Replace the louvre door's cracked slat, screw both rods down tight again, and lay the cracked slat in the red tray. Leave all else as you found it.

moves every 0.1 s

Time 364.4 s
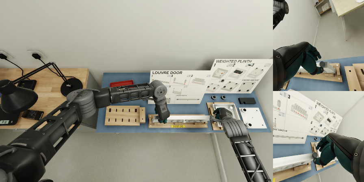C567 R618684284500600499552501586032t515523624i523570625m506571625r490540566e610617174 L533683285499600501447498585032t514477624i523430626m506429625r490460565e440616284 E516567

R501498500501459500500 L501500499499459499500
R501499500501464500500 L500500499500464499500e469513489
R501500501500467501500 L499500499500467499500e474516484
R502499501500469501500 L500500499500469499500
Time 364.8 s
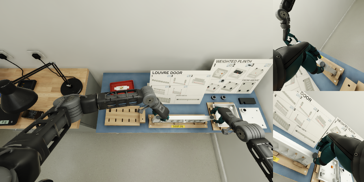C567 R618684283500600499498501600032t515523624i523570625m507571625r490540566e622602177 L533683285499600500410500544032t515477625i523430626m506429625r490460566e426622279 E516567

R502499501500471500500 L500500500500471500500
R502499500500472500500 L500500500500472500500
R500500500500469500500 L500501500500469500500
R499500500500464500500 L500501499500464500500
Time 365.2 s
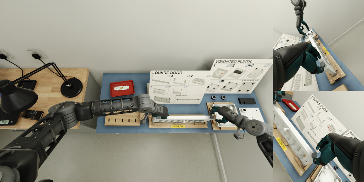C567 R619684283500600499455501589032t515523624i523570625m507571625r490540566e623601182 L533683285500600500400500500032t515477625i523430626m506429625r490460566e420627273 E516567

R500500501500460500500 L500500499501461500500
R500500501500454500500 L500500500501455500500
R500500501500448500500 L501500500500448500500
R500500500499445500500 L500500499500445501500e528524456
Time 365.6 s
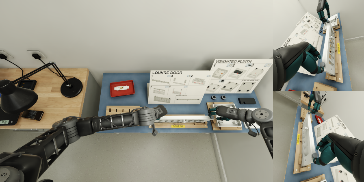C567 R619684284500600501409499542032t515523624i523570625m507571625r490540566e619608196 L533683285500600499421500438032t515477625i523430626m506429625r490460566e423638257 E516567

R500500500499446499500 L500500500501446501500
R500499501500446499500e488494553 L501500501501446501500e543511465
R501500500499446498500 L501500499501446501500
R502500501499450498500 L501501499501450501500e546497487
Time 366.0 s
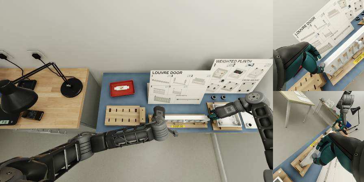C567 R619684284499600501407499464032t515523624i523570625m507571625r490540566e613607218 L533683285501600499490500401032t515477625i523430626m506429625r490460566e440643241 E516567

R501503500499457498500 L500504498500457501500e537492507
R500506500499466498500 L499505500500466502500e529489516
R501508500499474499500 L500507499500474501500e523490514
R501509500500483499500 L501509500500483501500e515492511
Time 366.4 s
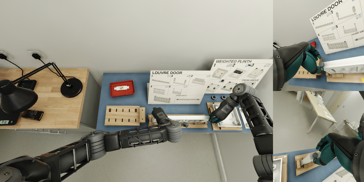C567 R620686284499600500438499422032t515523624i523570625m507571625r490540566e608606228 L533685285501600500542500409032t515477625i523430626m506429625r490460566e453640245 E516567

R500510500500492499500 L500510500e507495509
R500509499 L500508500e501498506
L499504500500500500500
R500501500
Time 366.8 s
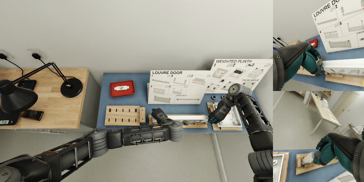C567 R619689284500600500444500417032t515523624i523570625m507571625r490540566e607607230 L533688285500600500548500412032t515477625i523430626m506429625r490460566e454638248 E516567

hold
hold
Rt500510500i500490500m500489500 Lt500494500i500506500m500510501
R500500500500501500500t501511498i500496500m500496499r500501499 L501500500500501500500e498498507
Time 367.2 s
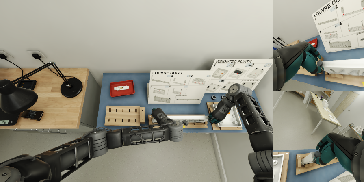C567 R619689284500600500443500418023t515528624i523566625m507566625r490540566e607607230 L533688285500600500547500412026t515474625i523433626m507434626r490460566e454638248 E516567

R500500500500502500500t500503500i500498500m500497500r500501500 L501500500500502500500t500494500i500506500m500505500e497497510
R500500500500503500500i500496500m500496500 L500500501500503500500t500495500i500505500m500503500e497497509
R500500499500504500500t501515496i499491498m499491498r500500499 L500500500499504500500t500493498i500504499m500505498e496497509
R500500500500506500500t504533486i498483494m499484493r500500497 L500500500500506500500t502480493i499509497m499511496r500500497e493497512
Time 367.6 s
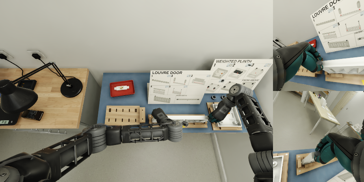C567 R620689284500600500439500421015t515532624i523561625m506561625r490541565e607607230 L533688285500600500543500410016t515470625i523439625m507439626r490460566e453637252 E516567

R500500500500514500500t506542478i497480492m499481490 L499500500500513500500t503471487i498513494m499516492e486497517
R500500499500521501500t505538480i497482492r500500497 L499500500500521500500t502475490i498510496m499513494r500500497
R501500499500525501500t505536482r500500497 L499500500500525500500t501476491i498511496m499514494r500500497
R501500499500526500500t504534484i497484494m496484493 L499499501500526500500i498510497m499513495
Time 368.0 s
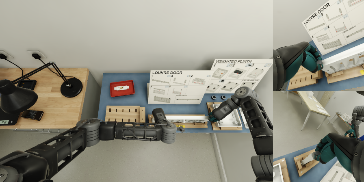C567 R619689284500600500418500443013t515533624i523560624m510561624r490541561e608608227 L533688285500600500513500401013t517468624i523440625m505440625r490460562e445636258 E516567

R501500499500526500500t504529487i498487495m496486493r500500497 L499499501499526500500t500478492m500512495r500500497e476494517
R500500499500526500500t504525490i499489496m497488495 L499500501499526500500t498480493i499509497m500511495r500500497
R500500500500526500500t504521492i499490497m499490496r500501497 L499500501500526500500t498482494i499508497m500509496
R500500499500526500500t504519493i499491497 L499500500500526500500t497485495i499506498m500508497r500499497
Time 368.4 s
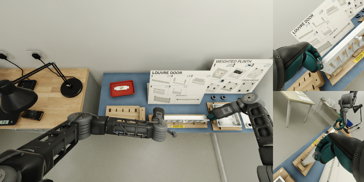C567 R619689284500600500402500478013t515533623i524561625m507562625r490541558e611610218 L533688285500600500475500403013t517468624i524440625m505441625r490460559e436634265 E516567

R500500499500526500500t503517494i498492497m499491496r500501498e511500474 L499500501500525499500t497486496m500507497
R500500499501525500500t503516495i498492497r500501499 L500500501499525499500t496487496i499505499
R500500500501525500500r500501499 L500500501499526500500t496488496m500507497r500499499
R500500500500526501500t503519493i499491497m499490496 L499500501500526500500i500504499
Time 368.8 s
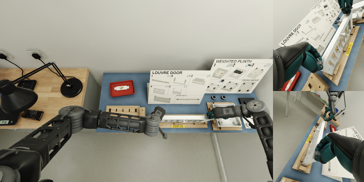C567 R619689284500600500401500516014t515532624i523561625m506561625r490543556e615610208 L533688285500600500441500419014t516469624i523440625m506440626r490458557e428630271 E516567

R500500500500526501500t503521492i499490496m499489495 L499500501500526500500t497489496m501506497r500499499
R499500499501526500500t503523491i498489496m500488495 L499500501500526500500t497489497r500499499
R499500500501526500500t504525490i498487496m500487494 L500499501500526500500m500507497
R500500500500526500500t504526490 L500499501500526500500t498486496i499505498m499508497
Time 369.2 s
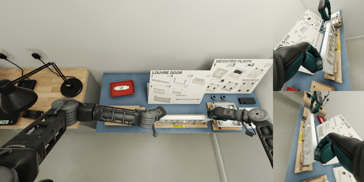C567 R619689283500600500414500552013t515533624i524561625m506561624r490543556e618609196 L533688285499600500415500448014t515469624i524440625m507439626r490457555e422624277 E516567

R500500500500526500500 L500500502500525500500
R500500500501525500500t503525490e507490478 L500500502499525500500
R500500500501525500500t503522492i498489496m500488495 L500499501499526500500i499504499e503474522
R500500500501526500500t503520493i498490497m500490496 L500499502500526499500
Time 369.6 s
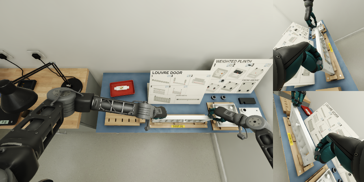C567 R619689284500600500440500580013t515533624i524561625m506561625r490543556e620606187 L533688285499600500401499483014t515469624i524440625m506439626r490457555e422615285 E516567

R500501500500526500500t502518494i498491497 L501500501500526499500
R500501499500525500500t502516494m499490496 L501500501500526500500
R500501500501525500500t502515495i498492497m499491496 L501499502500526500500t499487496
R500501499501525500500 L501500501500525500500
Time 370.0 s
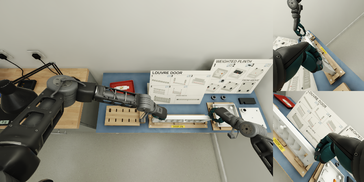C567 R618689284500600500474500597014t515533624i524561625m506561625r490543556e623601182 L533688285500600500402500521014t515469624i524440625m506440626r490457555e427604293 E516567

R500500499500525501500t502516495i498491497 L501500501500525500500t499488497
R499501499500526501500t502518494i498490497m500490496 L502500501500526500500i499504499
R499501500500526500500t502520493i498489496m500489495 L502500501500526500500t499489497
R500501500500526500500 L502499501499526500500i499503499m500507497
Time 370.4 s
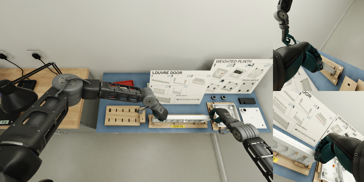C567 R618689284500600500511500599013t515533624i523561625m506561625r490543556e622602178 L533688285500600500417499555014t515469624i524440625m506440626r490457555e432603294 E516567

R501501500500526501500t503519493 L501499500499526500500t498490497m500506497
R502500499500524500500 L501500500500525500500t498491497i499502499
R502500499500516500500 L501500500500516500500
Lt498490497i499503499
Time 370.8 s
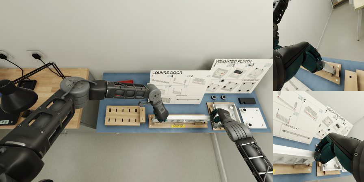C567 R618689284499600500538500592013t515533624i523561625m506561625r490543556e616611175 L533688285500600500435500576015t515469624i523439625m506439625r490457555e439605292 E516567

Lt499486496i499506498m500509496
Lt499484495i499507498m500510496
R501500500500501500500 L501499500500501500500t499483495
R501500500500508500500 L501499500500508500500
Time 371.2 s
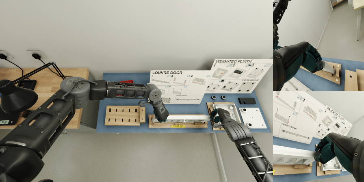C567 R618689284500600500540500592013t515533624i523561625m506561625r490543556e616611175 L533688285500600500437500578014t515469624i523440625m507439626r490457555e439605292 E516567

R501500500500516500500 L501499500500516500500t499484495e515498499
R501500500500519500500 L501499501500519500500t499486495i499506498
R501500500500519500500 L501499501500520500500t499487496i499505498m499509496
R500500500499520500500t502521493e487516506 L501500500500520500500t499488496
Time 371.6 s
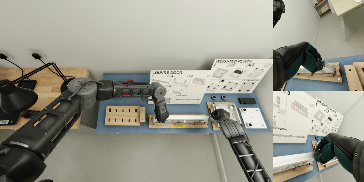C567 R618689284500600501561500579013t515533624i523561625m506561625r490543556e610618176 L533688285500600500458500591014t515469624i523440625m507439626r490457555e446605291 E516567

R501500500499520500500 L501500500500519500500
R501500500500519500500 L501499501500519500500
R501500500500519500500 L501499501500520500500t499486496i499506498m500510496
R501500500500519499500 L501500501501520500500t499485495i499507498
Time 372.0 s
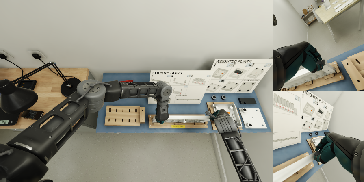C567 R619689284499600500583500556014t514532624i523560625m506561625r490543556e604625179 L533688285500600500490500599014t515468624i523439625m506439626r490457555e455605289 E516567

R501500500500518499500t503519493i499491497m499490496 L501500501501518500500t499484495m500511495
R501500500500512500500 L501500500500511500500e511502493
L501500500500504500500t499485495
Lt499486496
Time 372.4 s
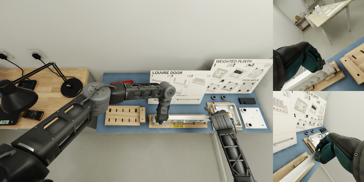C567 R619689284500600500590500543013t513532624i524560625m505561625r490543556e600629182 L533688285500600500503500600014t515469624i524440625m507439625r490457555e460605286 E516567

Rt505518494i498492497m500491496
Lt499486496i499506498m499510496
Lt499486496i499505498m499509496
R501500500500501500500 L501499501500501500500t499487496
R501500500500506500500 L501499501500508500500e507504494
R501500500499512500500t505519493 L501500500500516500500
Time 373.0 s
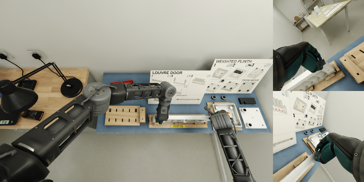C567 R619689284500600500592500540014t514532624i524560625m506561625r490543556e599629183 L533688285500600500508500600014t516468624i524439625m506439626r490457555e461606285 E516567

R501500500499515500500 L501500500500519500500e517504488
R501500500500515500500 L501499500501520500500t498486495i499507498m499510495
R501500499500515500500t506520493i498491497m500490496 L501500500500520500500
R501500500500516500500 L501500500500520500500
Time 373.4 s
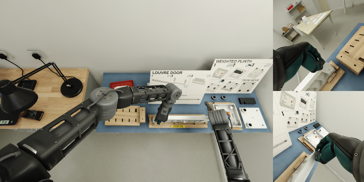C567 R619689284500600500598500519013t513532624i524560625m506561625r490543556e595633188 L533688285500600500536500593014t516468624i524439625m506440625r490457555e469606281 E516567

R500500500500516500500t506521493 L501499500500519500500t498484495i498508498m500511495
R500500500500515500500 L501499500500519500500t499482494i498509497m500512495
R500500500500515500500 L501500500501520500500e513500490
R500500500500515500500 L501500500501519500500t498482494
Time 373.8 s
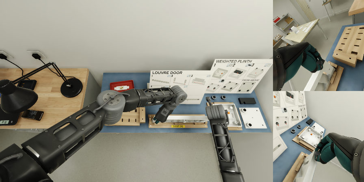C567 R619689284500600500600500496013t513532624i524560625m506561625r490543556e590636194 L533688285500600500561500579013t516468624i523440625m506440625r490457555e474605277 E516567

R500500500500509500500t507519493 L501499500500511500500t498484495i499508497
L501499500500504500500
R500500500499501500500t508518494i498492497
Lt497485495i499507498m500511495
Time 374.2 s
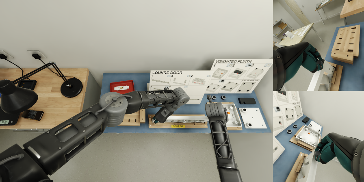C567 R619689284500600500599500488013t512532624i524560625m506561625r490543556e588636196 L533688285500600500569500573013t516468624i524440625m506440625r490457555e476605276 E516567

Lt497486496
Lm500510496
R500500499500501500500t509518494 L500500500500501500500t497487496i498506498
R501500499500506500500 L500500500500506500500t497488496
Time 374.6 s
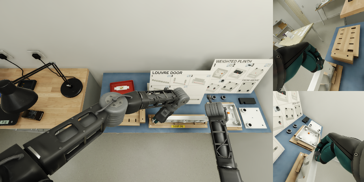C567 R619689284500600500599500488014t513532624i524560625m506561625r490543556e588636196 L533688285500600500569500572014t516468624i524440625m506439626r490457555e476605276 E516567

R501500500500512500500 L501500500500512500500t496489496i499505498m500509496
R500500500500515500500e494501514 L501500501500515500500t496490497
R500500500500515500500 L501500501500516500500
R500500500500515500500t509519494 L500499500500516500500t497487496i499506498e502503496
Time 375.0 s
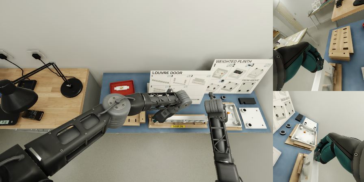C567 R619689284500600500595500470014t514532624i524560625m506562625r490543556e586637201 L533689285500600500582500557014t516468624i524439625m507439626r490457555e479604274 E516567

R500500499500514500500 L500499500501514500500m499510495
R500500499500509500500 L500500500501509500500
hold
Lt496486495i498507498m500511495
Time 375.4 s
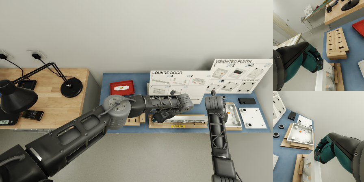C567 R619689285500600500590500457013t515533624i523559624m506562625r490543556e584637205 L533688285500600500589500545014t516468624i524440625m506440625r490457555e479605273 E516567

hold
Lt496485495
hold
Rt505513496i499495498m500491496 Lt497489496i499505498m500508496
R500500499500501500500t502505499i500498500m500497499 Lt499496499i500502499m500503499
R500498499500498500500t500499500i500501500m500501500 L500498501500497500500t500501500i500499500m500499500
R500490500500477500500t500497500i500503500m500503500 L500489501500478500500t500503500i500497500m500497500
R501482500500455500500t500496500i499505500m500505500 L500482500500457500500t500505500i500495500m500495500
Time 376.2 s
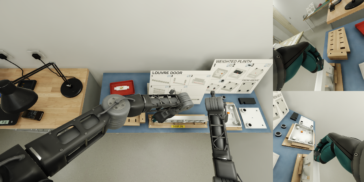C567 R619687284500600500595500470018t515530624i524562625m506563625r490543556e586637201 L533687285500600501582500557018t516470624i524438625m506437626r490457555e477605275 E516567

R501485500500445500500t500492500i500508500m500508500r500498504e540481448 L501486500500448500500t499508500i500492500m500491499r500502504
R500495500500442500500t500494500m500506500r500499505e543473449 L500495500499446500500t499506500r500501505e461510520
R499499499501442500500m500503500r500499505e542465454 L500499500499446500500t499503500m500496500r500500507e454510520
R498499500501442500500r500499506 L499500500500446500500r500501506
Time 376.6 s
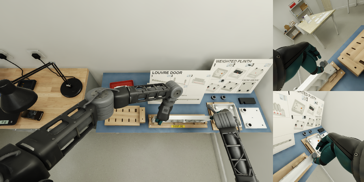C567 R619684284500600499591500541031t515524624i524569625m506571625r490541560e603626181 L533683285500600501528499596032t515477624i524430625m506429625r490458559e461609283 E516567

R499499500501442500500r500499505 L499501499500446499500r500501505
R499499500501444500500 L500501499499448499500r500502503e445516504
R500499501501454501500 L500500500499457499500
R502498502501465501500 L500499500499467499500e467512495
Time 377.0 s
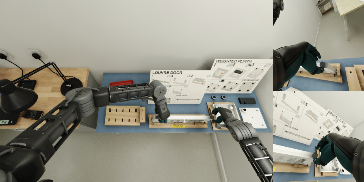C567 R618684283500600499526501597032t515523624i524570625m506571625r490540566e619606175 L533682285499600501447499585032t515477624i524430625m506429625r490460566e440615285 E516567

R501498501501470500500e519468512 L499500500500472499500
R501499500500471500500 L499501499500473500500
R502499500500472500500 L500500500500474500500
R501499501500473500500 L500500500500475500500e481511489
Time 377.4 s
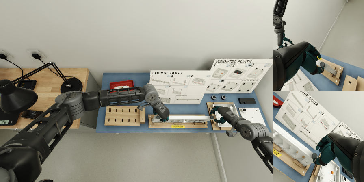C567 R619684283501600499483501599032t515523624i524570625m506571625r490540566e625597180 L533682285499600500418499557032t515477624i524430625m506429625r490460566e429619283 E516567

R500500500500473500500 L500500499500475499500e483518482
R500500500500473501500 L500501499500474499500e484519479
R500500500500466500500 L499501500500467500500
R500499501500458500500 L500500500500459501500
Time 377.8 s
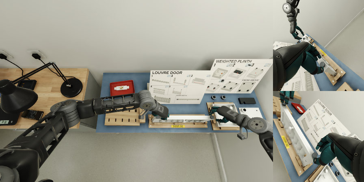C567 R619684283500600500443501582032t515523624i524570625m506571625r490540566e623601185 L533683285500600500402500518032t515477624i524430625m506429625r490460566e422626275 E516567

R499500501500464500500 L500500499500455500500e492524467
R499500500500482500500 L501500499501452500500
R500501499500487500500 L500501499501455500500
R501503499499478500500 L501502500501462500500
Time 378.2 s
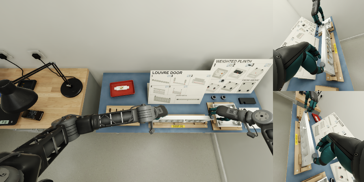C567 R619684283500600500417500555032t515523624i524570625m506571625r490540566e621605193 L533683285500600499412500453032t515477624i524430625m506429625r490460566e421637259 E516567

R500505502500472499500 L500505501501469501500
R499508501500475499500 L500508500500476501500e513509480
R500510499499483500500 L500510498500484500500e508504492
R500510500 L500511500e503501498
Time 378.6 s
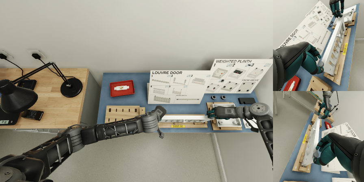C567 R619687284499600500403499524032t515523624i524570625m506571625r490540566e617609203 L533686285500600499435500424032t515477624i524430625m506429625r490460566e426641250 E516567

R500508500 L500509500
R500504499500500499500
hold
hold
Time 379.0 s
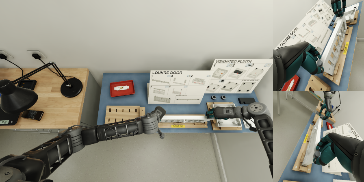C567 R619689284500600500402500522032t515523624i524570625m506571625r490540566e616610204 L533688285500600500436500423032t515477624i524430625m506429625r490460566e426641250 E516567

hold
R500500500500501500500t500510500i500490500m500490500 Lt500490500i500510500m500510500
Rt501511498i499496499m500495498 L500500500500501501500t501489498i500504499m500505498
R500500500500502500500t500503500i500498500m500496500 L500500500500502501500t500497500i500503500m500504500
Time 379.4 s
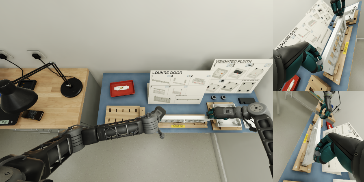C567 R619689284500600500403500523020t515529624i524564625m506564625r490540566e616610204 L533688285500600500435500424019t515470624i524436625m506436625r490460566e426641250 E516567

R500500501500502500500t500502499i500499500m500498499 L500500500500502500500t500499500i500501500m500501500
R500500500500504500500t502519494i499490498m499490497r500500499 L500500500500504499500t502482494i499510498m500510497r500499498
R500500500500505500500t504536484i497481494m499482492r500500497 L500500500500505500500t504465484i497519494m499518492r500500497
R500500500500506500500t506542477i497479491m499479489 L500499500500506500500t506458477i497521491m499521489r500500497
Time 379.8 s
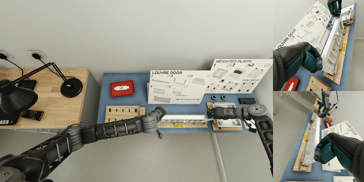C567 R619689284500600500404500529013t515533623i523560624m506561624r490540564e617609203 L533688285500600500431500428013t515466623i523439624m506438624r490460563e425641251 E516567

R499500500500507500500t506540478i497481492r500500497 L500499501500507500500t505461479i497519492r500500497
R499500500500507500500t506539479m500479490r500500497 L500499501500507500500i497519492m499521490r500500497
R500499500500506500500t507536481i496485494m501480490 L501499499500506500500t504465482i497518493m499519491
R500499501500504500500t507532485i497487495m502482492r500500497 L502499499500504500500t502468485i497516494m497516492r500499497
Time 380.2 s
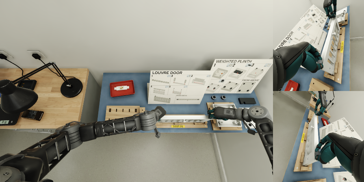C567 R619689283500600500407500538010t512534623i524558624m500560624r490540560e617609200 L532688285499600500424500435013t518467623i525440624m509439625r490460560e424639254 E516567

Rt507528488i498489496m504486494r500501497 Lt500473488i497512495m495514493
Rt506524490i498491496m505488494 Lt499478491i497509497m498511495r500499497
Rt505521492i498492497m503489495r500501498 Lt500481493i499508497m500509496
R499500500500501500500t504516494i498494498m502492496r500501498 L500500500500501499500t500483495i499507498m501508497r500499498
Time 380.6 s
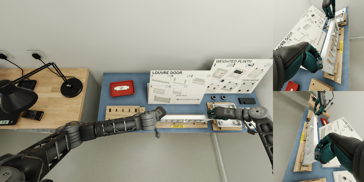C567 R619689284500600500408500539012t514533623i524559624m505561625r490542557e617609200 L533688285499600500424500436013t516467623i523439625m505439625r490459557e424639254 E516567

R499500500500507500500t504515496i498495499m501492497 L500500501500508499500
R499500500500512500500t504514496m501493497r500501499 L500500500500515500500t499482494i499507498r500499499
R499500500500514501500t504515495i498495498m500491496 L501500500500518500500r500499499
R500500500501515501500m500493497 L501500501500519500500t497483494m500507497
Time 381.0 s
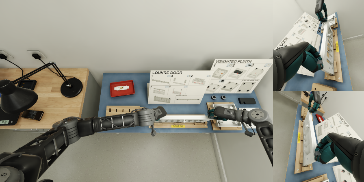C567 R619689284500600500416500554013t513532624i524560625m506561625r490543556e618609196 L533688285500600500412500453013t518467624i523439625m506440625r490457556e421637259 E516567

R500500500501515500500 L501500500500519500500
R500500500500515500500t506519493i498493497m500491496 L501500500500519500500t496482493i499508497
R500500500500515500500t508522492i498492497m499489495 L501500500499519500500
R500500500500516500500t509524491i498491497m499488494 L501500500499519500500
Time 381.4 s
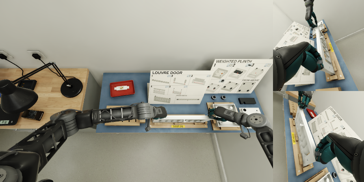C567 R619689284500600500429500571013t510533623i523559624m506562625r490543556e620607190 L533688285499600500402499479013t518467624i523439625m506440625r490457555e420632267 E516567

R501500500500516500500t511524490m499487494 L501500499500519500500t495480492i499509497m500508496
R501500500500514500500 L501499499500518499500t495478492i499510497m500509496
R501499501501509500500t513524491 L501499500499512499500t494478491i499511496e501490513
hold
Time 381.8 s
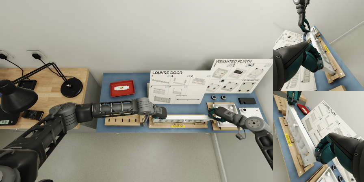C567 R619689284500600500442500581012t510533623i524559624m506562625r490543556e621605186 L533688285500600500400500499012t519467624i524439625m506440625r490457555e420627273 E516567

L501499500500501500500i498510497
R501500500t514522492i498493498 Lt493480492i498509497
Rt514521493m499488495
Rt514520493 Lt492481492i498508497m500508496
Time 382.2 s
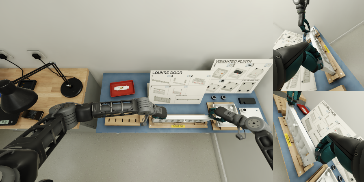C567 R619689284500600500442500581013t511533623i524559625m506562625r490543556e621605186 L533688285500600500400500499012t519467624i524439625m506440625r490457555e420627273 E516567

Rt514519493i498493497m499489495 Lt491482492
Rt514518494 Lt491482493m500507497
Ri498494498m500490496
R501500500t514519493i498493497 Lt492480492i499509497m500508496
